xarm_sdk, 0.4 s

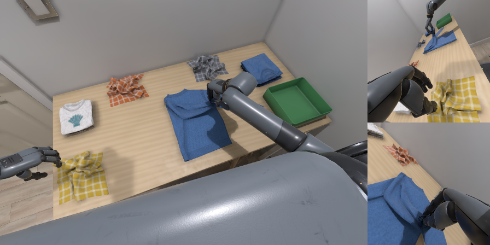R 511 -263 103, 0 -1 -100, 97 26 0, 0, tips 15 39 124, 24 53 126, 6 53 126, -13 48 121. L 348 390 161, -1 -1 -100, -58 82 0, 32, tips 17 -23 124, 26 -71 125, 6 -71 125, -15 -71 121. Base. Camera 111 -17 740, 44 -12 -89, -26 -96 0
right.set_servo_cartesian([510.9, -262.7, 103.0, -179.9, 0.5, 105.1])
right.set_gripper_position(0)
right.move_thumb(15.2, 39.2, 124.3)
right.move_index(24.0, 53.0, 125.6)
right.move_middle(5.6, 52.7, 125.9)
right.move_ring(-12.7, 47.9, 120.5)
left.set_servo_cartesian([348.5, 389.5, 161.3, -179.9, -0.4, -144.8])
left.set_gripper_position(282)
left.move_thumb(16.6, -22.5, 123.7)
left.move_index(25.7, -70.8, 124.7)
left.move_middle(5.6, -70.9, 124.8)
left.move_ring(-14.7, -71.2, 121.1)
base.move(0.0, 0.0, 0.0)

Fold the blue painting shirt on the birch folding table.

right.set_servo_cartesian([506.3, -283.0, 96.3, -179.9, 0.5, 105.1])
right.set_gripper_position(2)
right.move_thumb(21.0, 70.5, 110.0)
right.move_index(22.8, 34.2, 117.1)
right.move_middle(5.6, 42.3, 120.4)
right.move_ring(-12.2, 47.9, 120.5)
left.set_servo_cartesian([348.5, 389.7, 161.3, -179.9, -0.4, -144.8])
left.set_gripper_position(286)
left.move_thumb(16.3, -22.0, 123.9)
left.move_index(25.5, -71.0, 124.7)
left.move_middle(5.6, -70.3, 124.5)
left.move_ring(-15.1, -71.6, 121.1)
